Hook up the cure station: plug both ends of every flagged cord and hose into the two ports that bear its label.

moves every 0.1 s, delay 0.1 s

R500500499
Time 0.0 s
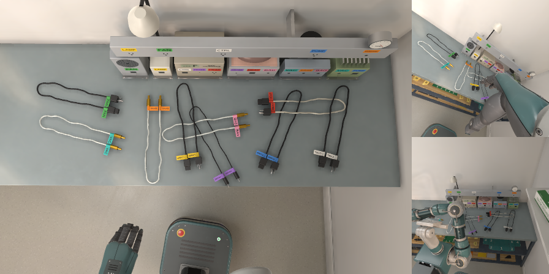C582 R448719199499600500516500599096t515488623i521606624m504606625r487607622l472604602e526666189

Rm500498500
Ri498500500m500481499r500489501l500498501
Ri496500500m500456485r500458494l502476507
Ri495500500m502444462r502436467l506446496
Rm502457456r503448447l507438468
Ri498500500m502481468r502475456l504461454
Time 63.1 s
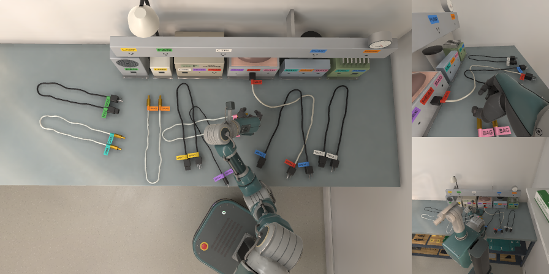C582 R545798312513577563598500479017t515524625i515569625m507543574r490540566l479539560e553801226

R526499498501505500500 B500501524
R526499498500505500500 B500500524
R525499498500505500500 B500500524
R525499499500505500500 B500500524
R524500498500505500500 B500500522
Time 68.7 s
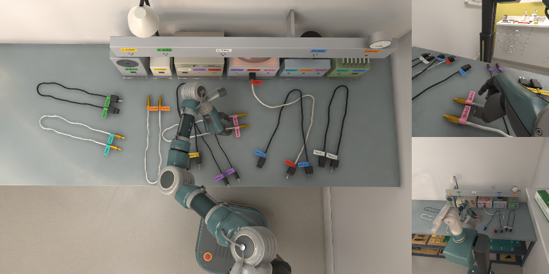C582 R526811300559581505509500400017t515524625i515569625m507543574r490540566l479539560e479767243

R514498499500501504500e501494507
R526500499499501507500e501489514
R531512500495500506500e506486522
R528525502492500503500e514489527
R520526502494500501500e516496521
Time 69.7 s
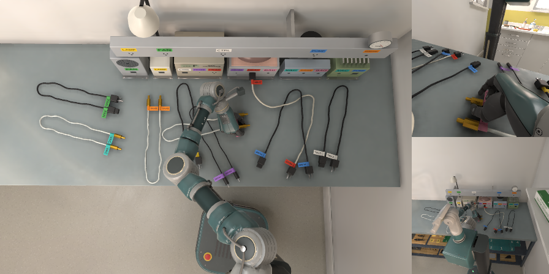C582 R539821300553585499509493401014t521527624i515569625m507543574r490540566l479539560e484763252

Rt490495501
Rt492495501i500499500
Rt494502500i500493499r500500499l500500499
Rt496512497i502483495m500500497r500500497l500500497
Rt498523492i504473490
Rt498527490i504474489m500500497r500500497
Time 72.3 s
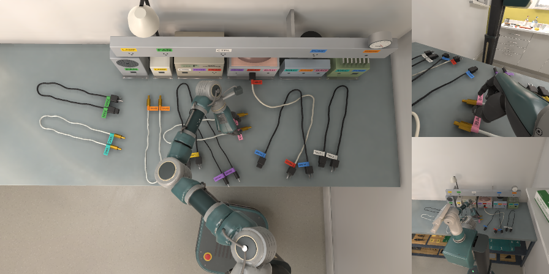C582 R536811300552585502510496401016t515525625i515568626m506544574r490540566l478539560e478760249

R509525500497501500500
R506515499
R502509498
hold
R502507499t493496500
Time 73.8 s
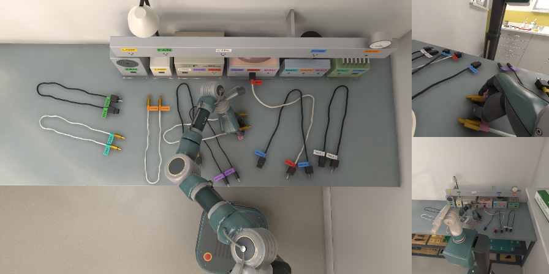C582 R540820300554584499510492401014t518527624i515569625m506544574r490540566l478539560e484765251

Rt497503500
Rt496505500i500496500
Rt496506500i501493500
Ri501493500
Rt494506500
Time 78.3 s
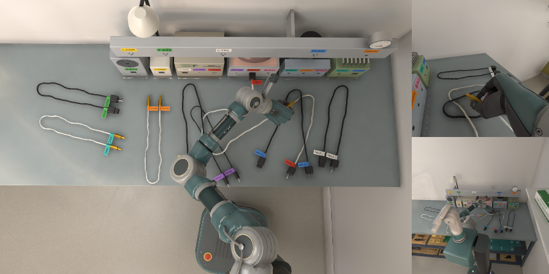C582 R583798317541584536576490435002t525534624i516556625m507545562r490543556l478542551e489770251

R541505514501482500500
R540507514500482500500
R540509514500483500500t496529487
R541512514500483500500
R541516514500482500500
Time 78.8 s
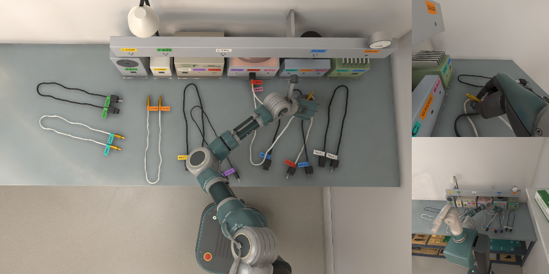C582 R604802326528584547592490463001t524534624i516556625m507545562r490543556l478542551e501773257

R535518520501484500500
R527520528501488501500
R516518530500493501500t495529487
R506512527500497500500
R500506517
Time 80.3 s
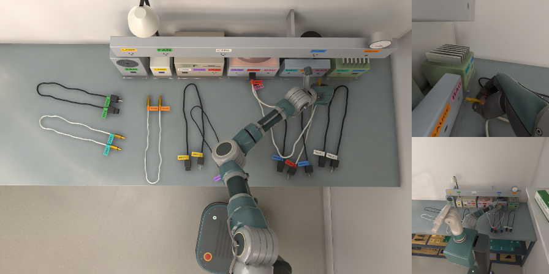C582 R618812343517584552598490485004t518532624i517556625m507545563r490543556l478542551e523775265

R494494508
R497496505t502516495i502486494
R499498502
R500499501
R500500501501499500500
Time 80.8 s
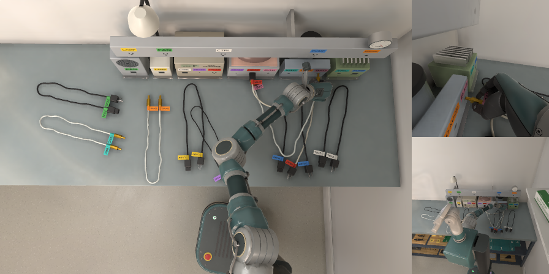C582 R616810346517584552598490485004t519532625i518556625m507545563r490543556l478542551e523773266

R501499501
R500499501t502517495i501486495
Rt503520493i502483493
Rt504523492i503480491
Rt504525490i504476489
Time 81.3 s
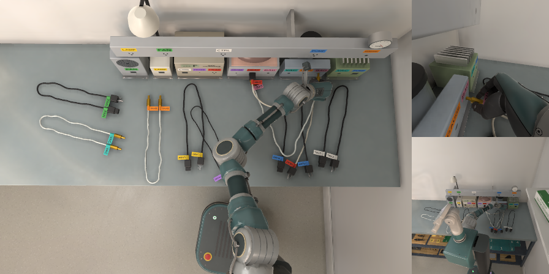C582 R616811347517583553598490485003t519533624i517557625m507545563r490543556l478542551e523773266

Rt504529488i505473486
Rt504531486i507471485
R501499498i506471485
R500499496
R499498496
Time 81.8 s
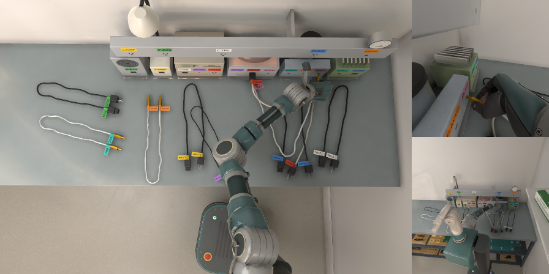C582 R616811347517583553598490485001t523534624i516556625m507545563r490543556l478542551e523773266

R497499497499500500500t499525490i505476488
Rt495516495i503483493m500500499
R499500500t491506498i501494498r499500500
R500499501501500500500t491507498i501492497m499500500
R501499502t490496503i499505503m499498512r500497511l501497509
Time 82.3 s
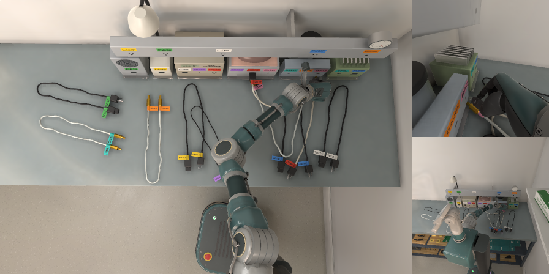C582 R616811347517584552598490485000t524542622i517549623m507545562r490543556l478542551e523773266

Rt492498502i500502502
Rt493500502i500500502m500499510
Rt497503500i500497500
Rt500514495i502486494m500501499r500500499l500501499
Rt502526488i505473487m500500497r500500497l500500497
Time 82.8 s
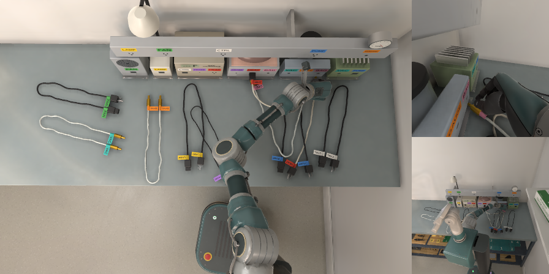C582 R616811347517583553598490485000t516540625i516552626m506543574r490540566l479539559e523773266

Rt501518493i503483493l501500497
R500499498t500507498i501493498m500500497r500500497l501501497
R499498496t500503499i500496499m500500497r500500497l501501497
R499498493499501499500t500502499i500496499m500500497r500500497
R499499492m501500497l500501498
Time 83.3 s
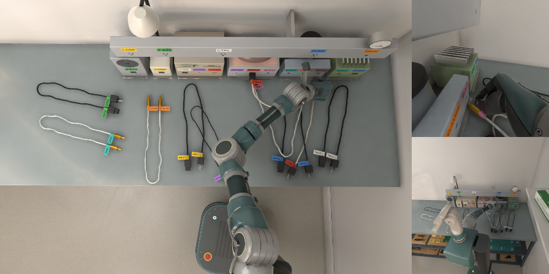C582 R616810346517583553598489485000t515541624i517551626m506544569r490540562l479540555e523773266

R500499493i501497499r500501498l500500499
Rr500501499l499500500
Rm500500501l500500501
Rr500500501
hold
R500499499501500500500t500503498
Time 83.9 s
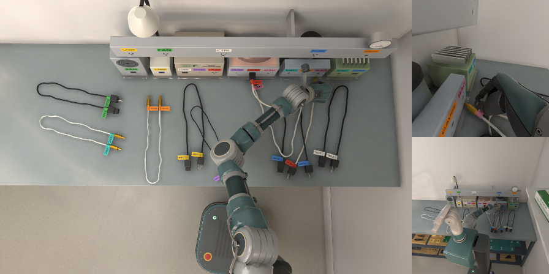C582 R616810345518584552598489485000t515540624i517552626m507544568r490541560l479540554e522774265

R498500499502502500500t500497499i500503500m500500502r500500502l500500501
R497502498503504500500t500487500i499514501m500500504r500499503l500500502
R496503499503505500500t500482500i498520500m500500506r500498503
R497503499503506500500r500499503l500500502
R497502499503506500500
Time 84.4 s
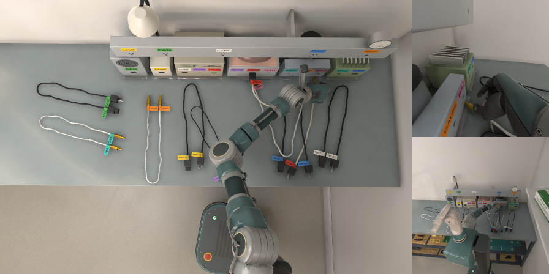C582 R615811345521581554597489478013t515527624i516566626m507543573r491540564l478540556e521774265

R497502498503506500500t500497500l500500502
R496503498502505500500r500501501
R496503499502505500500t500500501l501499502
R497503499503506500500i499499500
R498504499503505500500t500501500l500499501
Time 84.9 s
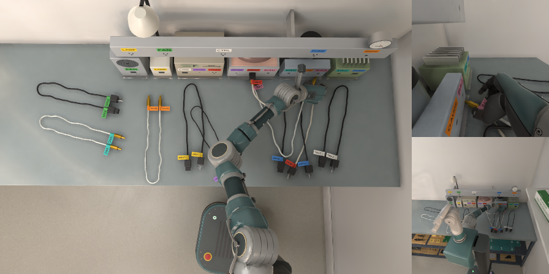C582 R613813345527579555594491468021t515522624i515572626m507544574r491540566l479540559e520775264

R499509500502504500500i500499500
R500513502
R501516503501501500500
R501515503
R501509501
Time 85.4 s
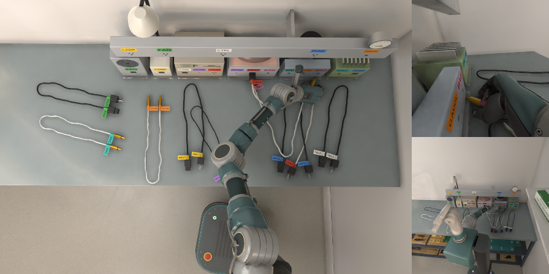C582 R613819346530577556592491462019t515523624i515571626m507544574r491540566l478539560e522776263

hold
hold
Rt497498501i500499500
Rt498502501i500494500
hold
R499503499t498503500i500494500
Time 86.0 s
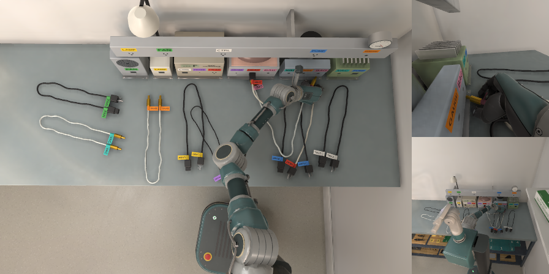C582 R613820346530577557592492463016t518525624i515568626m507544574r491540566l478539560e524777263

Rt497504500i500494500
Rt497504500i500494500
Ri501494500
Rt497504500i501493500
Rt497505500i500499500
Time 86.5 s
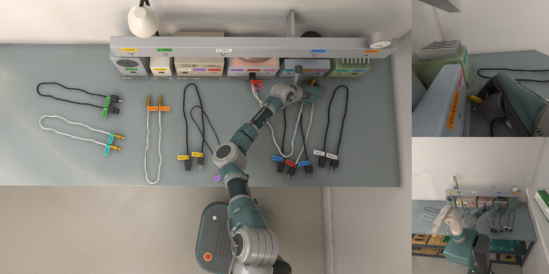C582 R613820347530577557592492463008t518529625i516560626m507544574r491540566l478539560e524777263

Rt497505500i500500499
Rt496501500i500496499
Rt497512496i503482494m500500498r499500499l501500499
Rt499523491i505471488m500500497r500500497l501500497
Rt500532485i507466482m500500497
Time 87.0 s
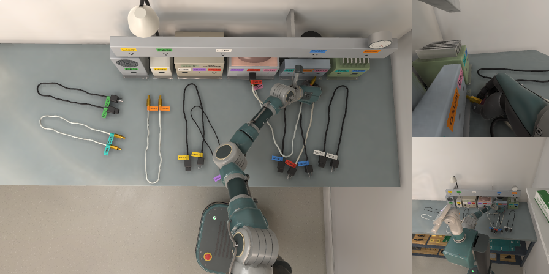C582 R613820347530577557592492463004t519531625i516557626m507544574r490540565l479539559e524777263

Ri506468483m500500497r500500497
R500500498t500532486i506468483m500500497r500500497l501500498
R500497497t500531486m500500497l501500498
R501495496m500500497r500500497l500500498
R501492495500499500500t500527489i506471486m500500497r500500497l500500498
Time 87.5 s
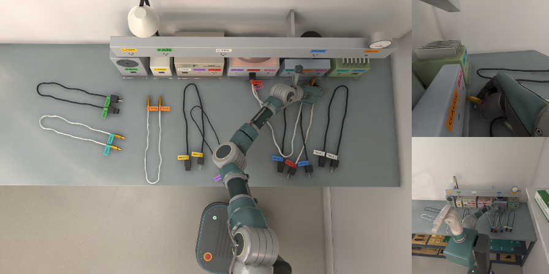C582 R613820346530577556592492462003t518532624i516556626m507544569r491540561l480539555e524777263

R501490494500495500500t499519493i504478491m500500497l500500498
R502488493500491500500t498514496i503483494m500500497r500501497l500501498
R504486491500488500500m500500497l500501498e492496501
R505486491500487500500e494498500
R506487492500488500500t501516495i503484494m500501498r499501499l500501499
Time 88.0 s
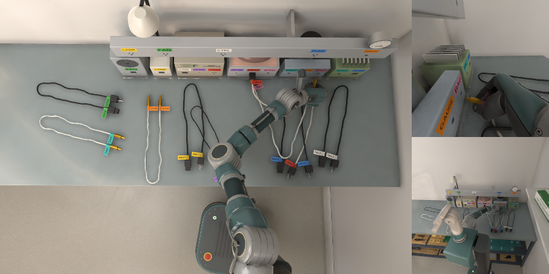C582 R614814343521577560597492476004t516531625i516556626m507544564r491541557l479540552e519776262

R505490494500489500500
R504493496500492499500
Rt502517495r500502499l500501499
R499499499
hold
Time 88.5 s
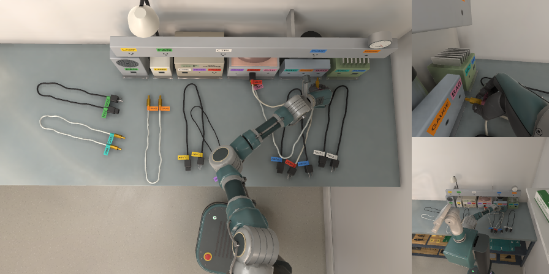C582 R616811342514577562599491489005t516531625i517556626m507545563r490542556l478542551e520779260

hold
Rt503517495
R501499500
R501497505
R502495508
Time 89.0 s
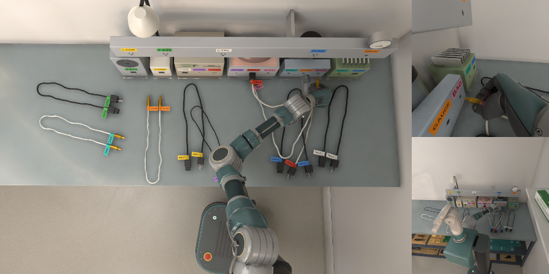C582 R616811342514577562599491489005t517531625i517556626m507545563r490543556l478542551e520779260

R501496507
R501498503
R500499502
R500499501t503517495
R500499501
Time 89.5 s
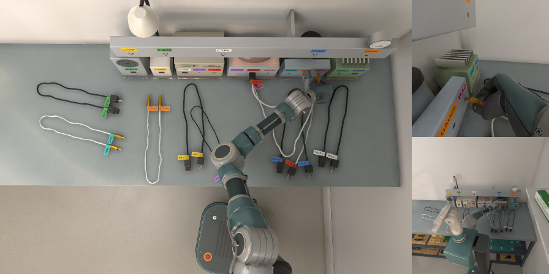C582 R616810346514577562599491489005t518531625i517556626m507545563r490543556l478542551e522777263

R500499501500499500500
R500499501
Rt503520493i502482492
Rt504523491i503479490
Rt504526490i505476489
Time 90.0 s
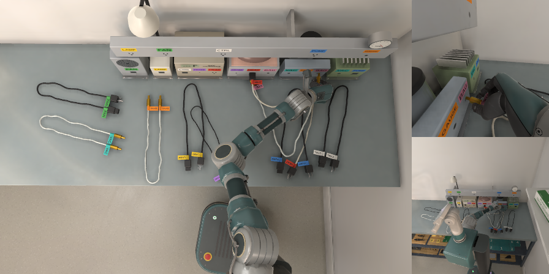C582 R616810346513577562599491490004t518531625i516556626m507545563r490543556l478542551e523777263

Rt505529488i506472487
Rt504532486i506469484
R500499499i507468483
R500499497
R499499495500501500500
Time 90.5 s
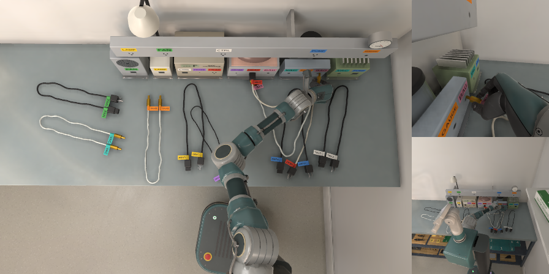C582 R616810346513577562599491490003t520532624i516556626m507545563r490543556l478542551e523777263

R499499493t501527489i506472486
R499499493t499519493i504479491m500500499
R500500495t498514496i503484494
hold
hold
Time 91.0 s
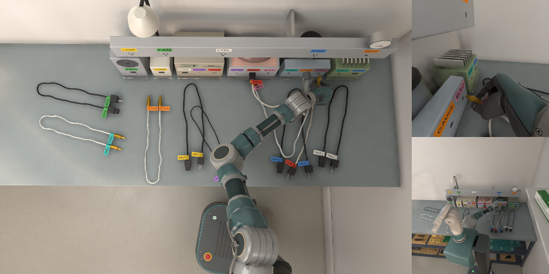C582 R616810344514577562599491489004t521532624i516556626m507545562r490543556l478542551e521778262

hold
hold
R500500498500497500500
R499501498500494500500
R500501497501493500500
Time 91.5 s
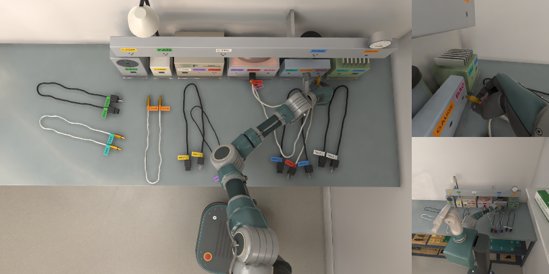C582 R616810344512578562599491492004t521531625i516556626m507545562r490543556l478542551e522778261

R500501498501493500500
hold
hold
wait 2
Rt498515495m500500501
R499499499
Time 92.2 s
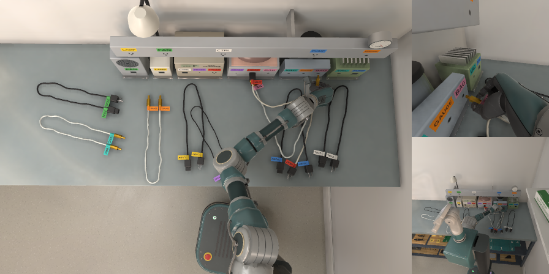C582 R616811344507577563600491500004t521531625i516556626m507545562r490543556l478542551e524782258

hold
hold
hold
R500500500
R500500502
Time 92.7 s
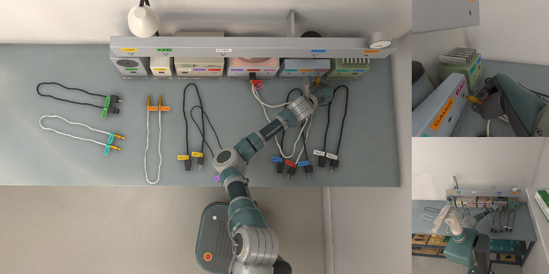C582 R616811344507577563600491499004t520531624i516556626m507545563r490543556l478542551e524782258

R500499502
R500499502
R500499501
R500499501
R500499502500499500500
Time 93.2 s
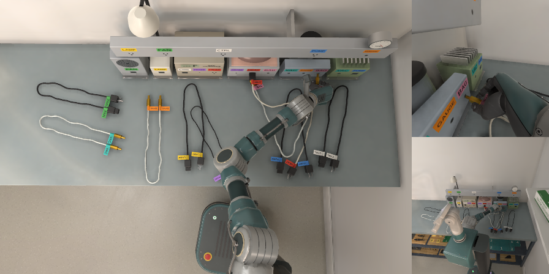C582 R616811345507577563600491500004t520531624i516556626m507545563r490543556l478542551e525781259

R501499502499498500500
hold
hold
R499499499
hold
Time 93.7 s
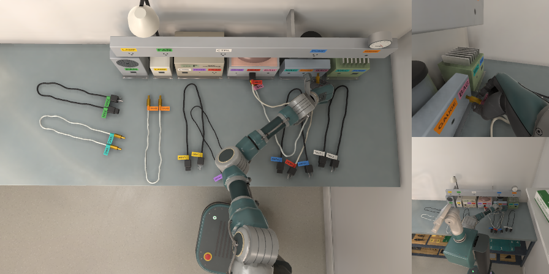C582 R616811346506578563600491501004t520531624i516556626m507545563r490543556l478542551e526781259

hold
R501499500500499500500
R502498500499498500500
R502498500499498500500
hold
